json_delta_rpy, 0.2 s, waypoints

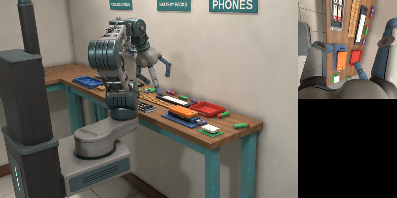R 437 102 981, 46 11 -88, 73 -60 31, 69, tips 0 -43 157, 124 0 138, 0 45 158, -124 0 138. Camera -434 -1061 1347, 55 78 -30, 81 -59 -5

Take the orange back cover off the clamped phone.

{"arm": {"position": {"x": 24.2, "y": -47.3, "z": -44.7}, "rotation": {"roll": -7.2, "pitch": 13.5, "yaw": 15.6}, "grip": 0.36, "thumb": {"thumb_x": 0.0, "thumb_y": 1.9, "thumb_z": -0.2}, "index": {"index_x": -0.1, "index_y": 0.0, "index_z": -0.2}, "middle": {"middle_x": 0.0, "middle_y": -3.7, "middle_z": -0.9}, "ring": {"ring_x": 0.1, "ring_y": 0.0, "ring_z": -0.2}}}
